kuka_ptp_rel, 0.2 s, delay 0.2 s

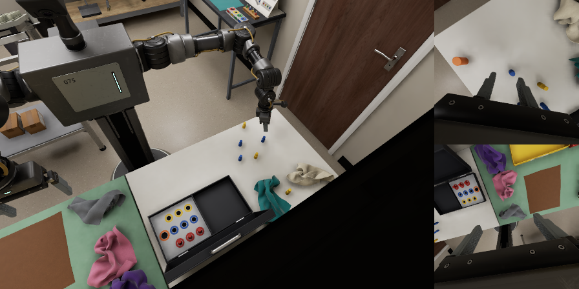R joints 143 8 -132 79 -73 57 148, 547 -175 1304, 0 0 -100, 0 -100 0, 110. L joints 100 89 -110 97 -72 -14 147, 386 670 951, 17 19 -97, 76 -65 1, 45. Torso joints 788. Base. Camera 880 98 1835, -47 28 -84, 45 89 5

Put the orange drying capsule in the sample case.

R: PTP_REL {A1 -0.01, A2 0.07, A3 0.11, A4 0.14, A5 0.01, A6 -0.11, A7 0.13}
L: PTP_REL {A1 2.48, A2 4.31, A3 -1.95, A4 -3.06, A5 1.01, A6 -0.10, A7 -4.70}
